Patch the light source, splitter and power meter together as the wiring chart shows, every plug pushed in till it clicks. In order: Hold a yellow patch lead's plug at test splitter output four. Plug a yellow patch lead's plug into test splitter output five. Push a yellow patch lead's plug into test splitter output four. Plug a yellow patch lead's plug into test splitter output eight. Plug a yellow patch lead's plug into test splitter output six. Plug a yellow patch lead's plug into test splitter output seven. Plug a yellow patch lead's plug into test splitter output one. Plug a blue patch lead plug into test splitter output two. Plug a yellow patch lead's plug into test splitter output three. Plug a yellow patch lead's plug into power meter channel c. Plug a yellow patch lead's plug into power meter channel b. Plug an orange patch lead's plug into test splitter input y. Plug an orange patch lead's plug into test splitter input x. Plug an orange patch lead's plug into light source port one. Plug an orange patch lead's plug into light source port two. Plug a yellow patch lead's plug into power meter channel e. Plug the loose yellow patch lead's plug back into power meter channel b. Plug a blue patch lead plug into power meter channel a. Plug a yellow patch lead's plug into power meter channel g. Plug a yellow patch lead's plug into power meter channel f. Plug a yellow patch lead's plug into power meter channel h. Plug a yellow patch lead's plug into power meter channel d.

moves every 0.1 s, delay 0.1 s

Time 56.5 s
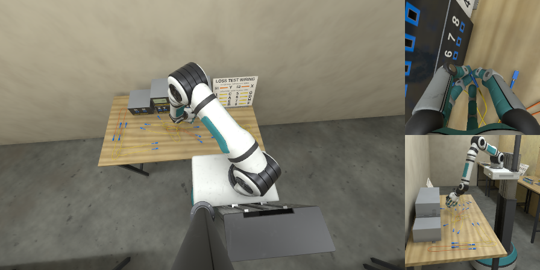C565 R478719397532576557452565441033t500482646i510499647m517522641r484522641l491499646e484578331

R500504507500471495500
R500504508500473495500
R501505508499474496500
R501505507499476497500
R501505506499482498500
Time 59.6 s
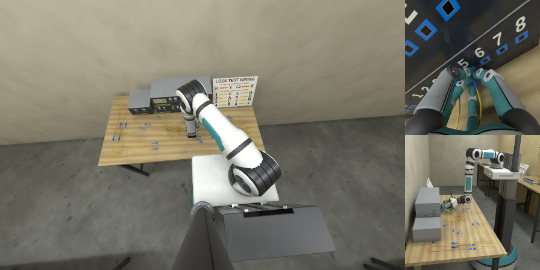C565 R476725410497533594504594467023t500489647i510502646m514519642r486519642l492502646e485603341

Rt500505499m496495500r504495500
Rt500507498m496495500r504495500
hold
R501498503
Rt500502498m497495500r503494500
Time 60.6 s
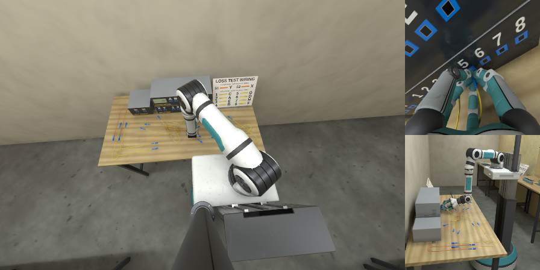C565 R476725410497533594504594467012t500490645i510501647m508514647r492514647l492502646e485603341

R499496507
R499496509t500501502m498494500r503493499
R499497511
Rm498493498
Rt500501499m498493498
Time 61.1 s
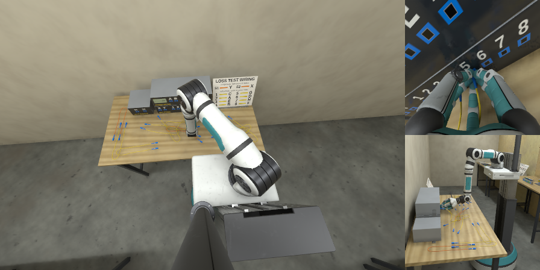C565 R475724412497533594504594467010t500492648i510502647m507514649r493514650l492502646e486602342

Rt500500498
Rt500500497
hold
R500498503
R500498501t500503502
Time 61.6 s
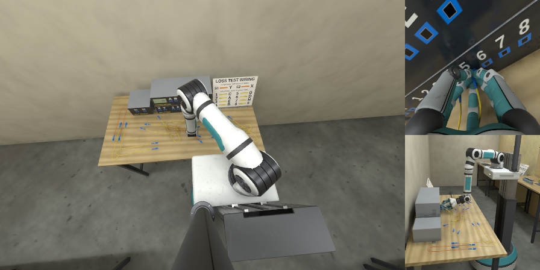C565 R475724412497533594504594467010t500490646i510501647m506513650r493513650l492501646e486603342

R501498499t500509499
R501498497t500509499m498494497
Rt500509497l512500493
Rt500509495l512501493
Rt500507494m497493496
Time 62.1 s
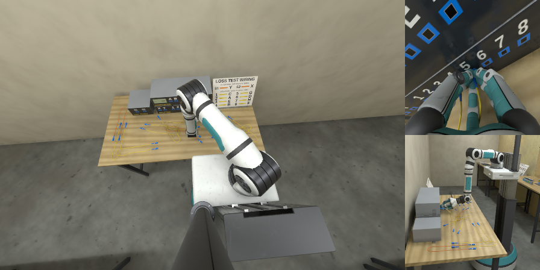C565 R475724410497532595503595468007t500493649i510500647m507511649r493512649l492500646e485602341

hold
Rt500491500i506498501m504505500r495504500l494498501
Rt500491500m503506501
Rt500491499i506498501m503506500r495505500l494499501
Rt500493501i506498500m503505500r496505500l494498500
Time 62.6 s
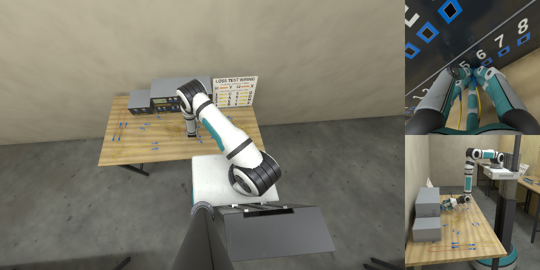C565 R475724410497533595503595468017t500485647i514499648m509514649r489515649l488498646e485603341

Rt500497502i506497500m504505500r496505500l494498500
Rt500499502i506497500m504505500r496505500l494497500
Rt500500502i504498500m504505500r496505500l494497500
Rm504505500r496505500
R501499500t500499502m505506500r497505499
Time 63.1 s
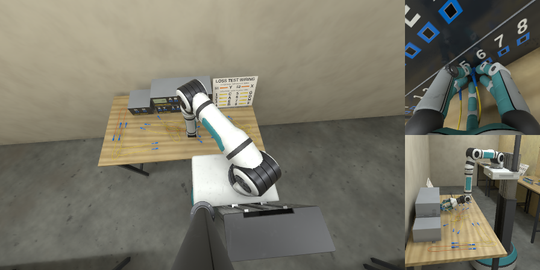C565 R475724410497532595503595468030t500484648i521496648m514521648r484522649l480495646e485602341

Rt500497502m505507501r497505499
Rt500496501m505507501r497505499
Rt500495500r496505499
Rt500494499r497505499
R501497498t500493499m501501500
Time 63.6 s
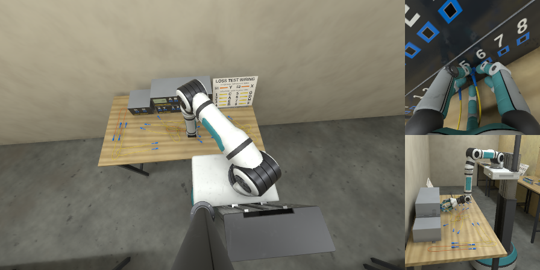C565 R475724410497532595503595468043t500483647i522496647m521530649r479529647l479494646e485603341

R502491489t500494500
R502485479t500498502
R502482474t500503501i500499499m501500499
R503483475t500504499i499498499m501501498l500499500
R502489484t500504499
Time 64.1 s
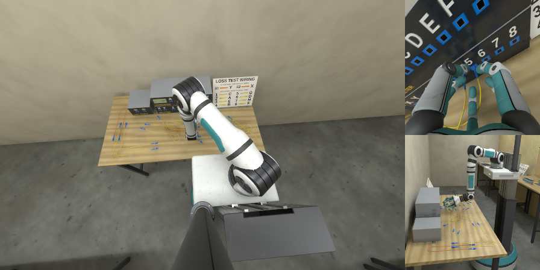C565 R476718402497533594503595468049t500479648i522495647m522530649r478531647l479494646e483597338

Rt500502499
Rm501501499
hold
R500498499
R493489496500499501500
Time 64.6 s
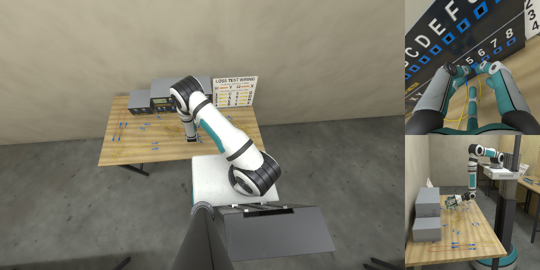C565 R476716399497533595503595468048t500482647i521494647m523531647r478531647l479493646e482594336

R486482494501498502500
R481493494500497502500
R482510494
R489511496
R497503498500499500500
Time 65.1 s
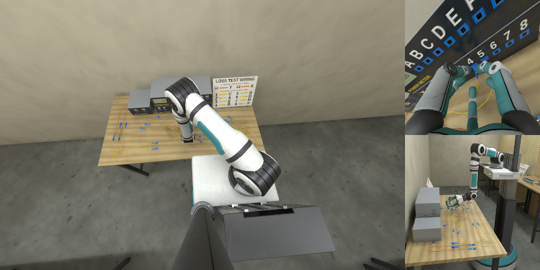C565 R468716397493533594503595467048t500482647i521494647m523531647r478531647l479493646e478593332

hold
hold
R501504505
R500508510
R501510512
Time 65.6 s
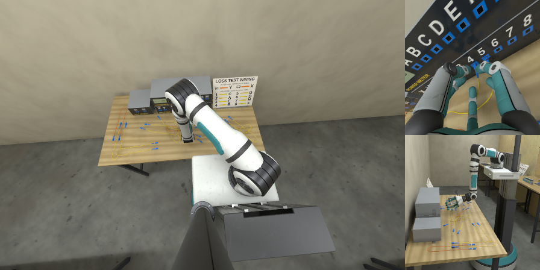C565 R467718399492533594503595468048t500482647i521494647m523531647r478531647l479493646e478596333

R501509512
R500510511
R500510511
R500509511
R501509511
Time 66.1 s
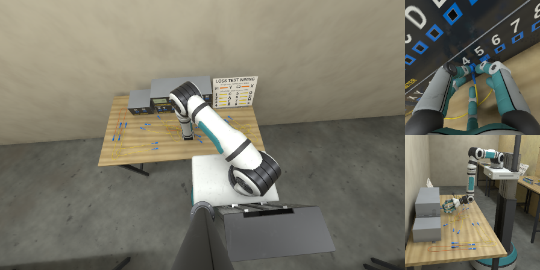C565 R467723405493533594503595468048t500482647i521494647m523531646r478531647l479493646e480601336

R501505506
R501501501
hold
hold
hold
hold
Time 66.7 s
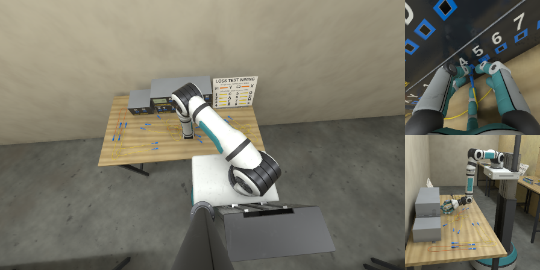C565 R467725408492533594503594467048t500482647i521494647m523531646r478531647l479493646e481604337

hold
hold
R500499498
R500499497
R500499498
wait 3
Ri495501500l506502500
Ri493502499l507502500
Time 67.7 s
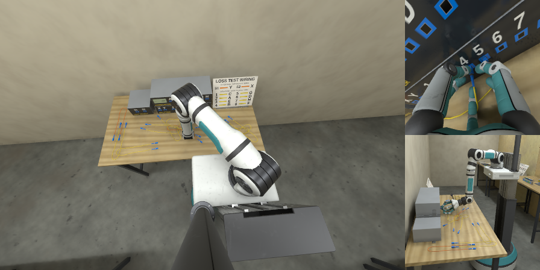C565 R466725407492533594503595467048t500482647i521494647m523531646r478531647l479493646e481604337

Ri492502498l507502499
Ri491503497l509503497
Ri491503497l510503496
Ri491503496l510503496
Ri491503496l510503495
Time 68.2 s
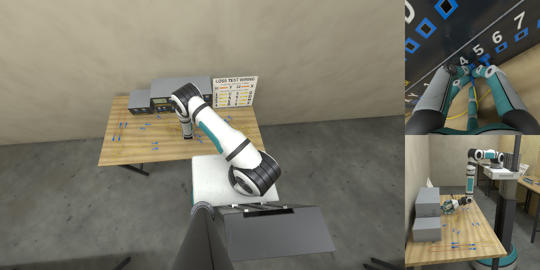C565 R466725407492533594503595467048t500482647i510497644m523531646r478531647l490497644e481604337

Ri490503495l510503494
hold
hold
R501499502
R502498504l510501494
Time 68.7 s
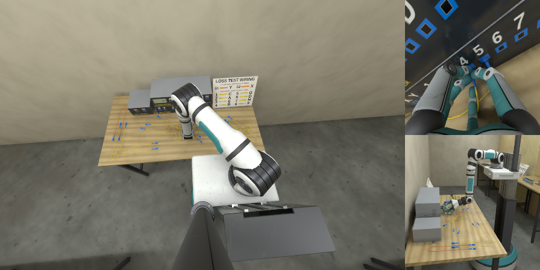C565 R466725407492533594503595468048t500482647i507499644m523531646r478531647l491498644e481604337

Ri491501494
hold
hold
R501499502t500509500m496495501r503495501
hold
Rt500508499m496495501r503495501
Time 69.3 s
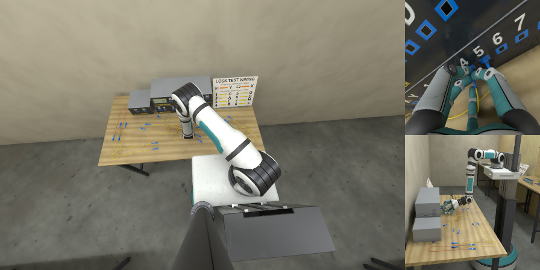C565 R466725408492533594503594467045t500484647i507500643m522530647r478531647l491500644e481603338

Rt500504499m496495501r504495501
Rm496495501r504495501
Rm496495501r504495501
Rm496495500r504495500
hold
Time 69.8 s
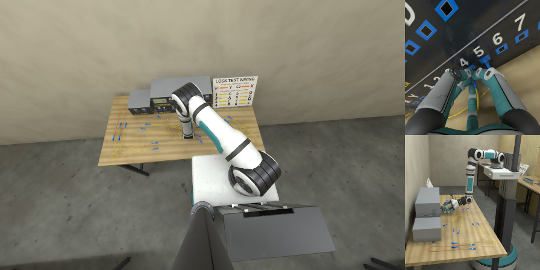C565 R466725408492533594503595467029t500489647i507500643m516523649r484523649l491500644e481603338

hold
hold
R501499501
R501499500
R502499499
hold
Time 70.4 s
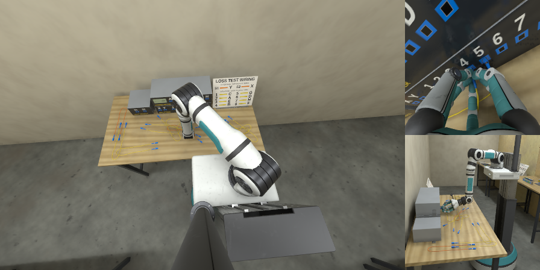C565 R466725408492533594503595467023t500489647i507500643m513519648r486520649l491500644e481603338

hold
R501499500
Rt500494499i506498501m504505499r496505499l494498500
Rt500492499
Ri506498500m504505499r496505499
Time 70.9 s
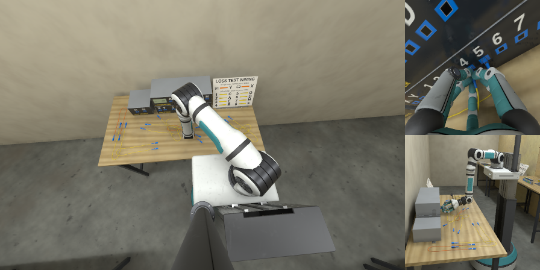C565 R467725408492533594503595468031t500485646i510499644m515522647r484522648l488499643e481603337

Rt500497500i506498500m504505499r496505499l494498500
Ri506497501m504505499r496505499l493496501
Ri508495503m505506500r496505499l492495503
Rm504506500r496505499l495496503
hold
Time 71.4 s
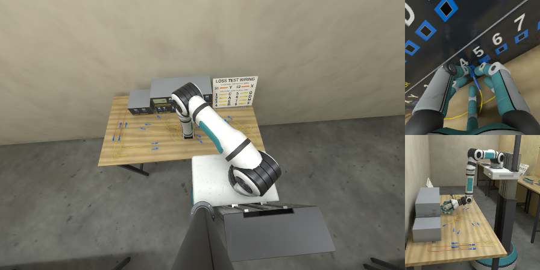C565 R467725408492533594503595468043t500482647i519495645m521528646r479529647l480494645e481603337

Rr499502500
hold
hold
R502492488
R503484477
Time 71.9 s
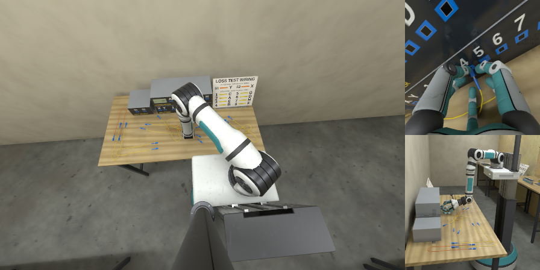C565 R467724407492533594503595467047t500482647i521493646m522530646r477531646l478493646e481603337

R503481473
R503483476
R502489485
hold
hold
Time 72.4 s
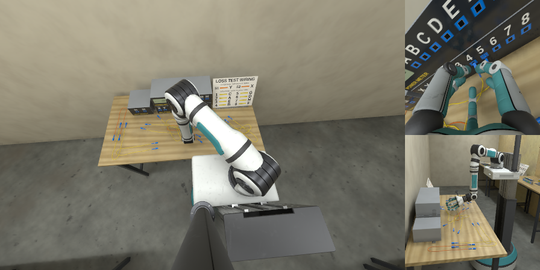C565 R467717397492533594503595467048t500482647i521493646m522531646r477531646l478493646e478595333

hold
hold
hold
R501503503
R501508508
R501510511
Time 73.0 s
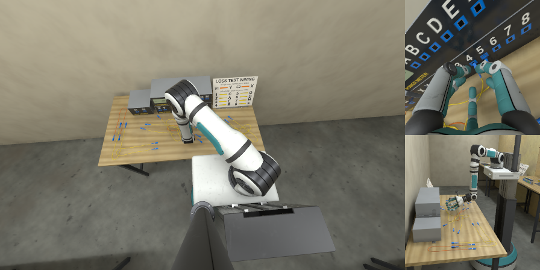C565 R467718397492533594503595468048t500482647i521493646m522531646r477531646l478493646e478596333

R501509510
R500508509
R500509509
R501509510
R501508510
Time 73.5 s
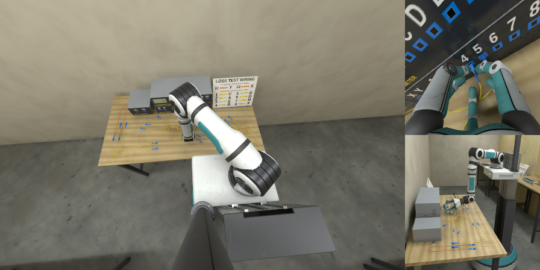C565 R467724403492533594503595468048t500482647i521493646m522531646r477531646l478493646e480602336

R501505505
hold
Rm501502501
Rm501503502
Rm501505502
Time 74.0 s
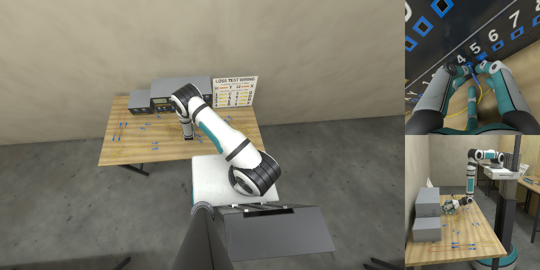C565 R467726406492533594503594467046t500482647i521493646m523530646r478529646l478493646e481604337

Rm501506502
Rm501506501
Rm500507500
hold
Rm500507499
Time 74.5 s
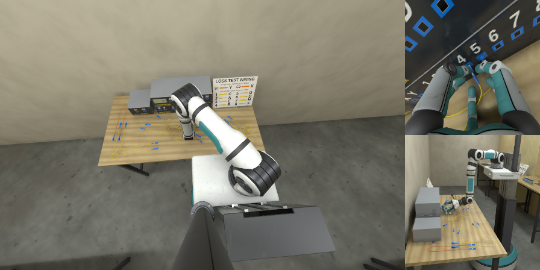C565 R467726406492533594503594467047t500482647i521493646m523531647r478529646l478493646e481604337

hold
hold
hold
R503504500m500507502
R503506501
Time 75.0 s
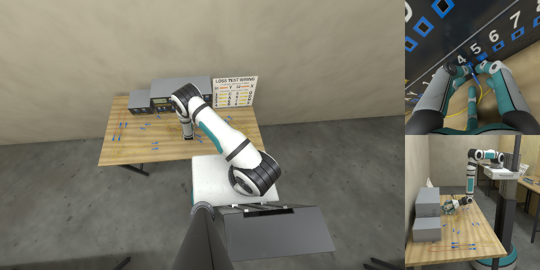C565 R467726406492533594503594467047t500482647i521493646m522531646r478529646l478493646e481604337

R503506502m500506502
Ri500501501m501508502
Ri501501501m501510503
Ri501502502m502513503
Ri502503501m503515502
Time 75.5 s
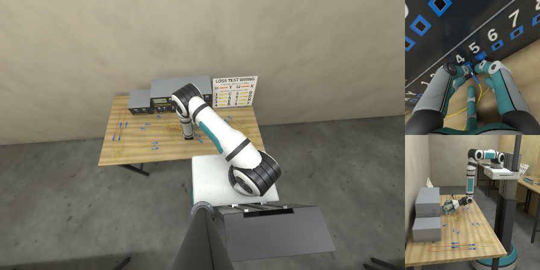C565 R467726407492534594503594467044t500482647i521492647m522528646r477527646l478493646e481604338

Ri502503501m502514501
Ri503503500m501514500
Ri502502499m500513500
R502504501i503502498
R502502501i503501498m501515501
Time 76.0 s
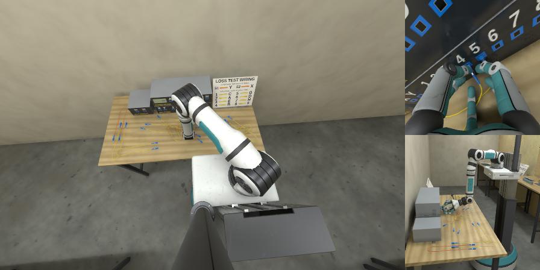C565 R467726407492534594503594466045t500482647i521494647m522529646r477528646l478493646e481604338

R502500500i502499499m501516502
R502500500i501497501m502516502
Ri499498502m503514502
Rm505511502
Rm505509501
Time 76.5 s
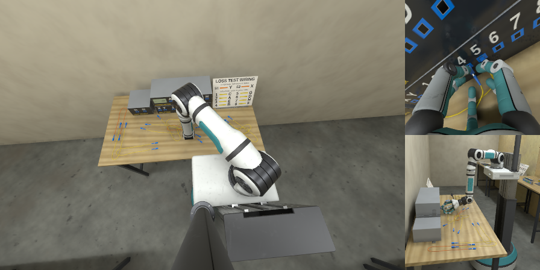C565 R467725407493533594503594467048t500482647i523492646m522534647r477530646l478493646e481604338

Ri495502500m499497501r504495502l504501500
Rm498494501r504495501
Rr504495501
Rm498497501r504495501
Ri498501500r504495501
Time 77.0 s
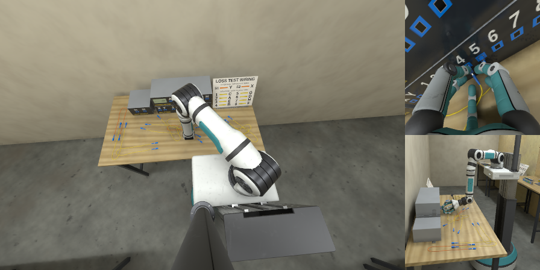C565 R468726406493533594503594467042t500482647i518494647m521529648r480526648l482494646e481604338

Ri498501499r504495501
Ri498502499m500499500r504495500
Ri500501500r505494499
Ri501500500r506493498
Rr506493498
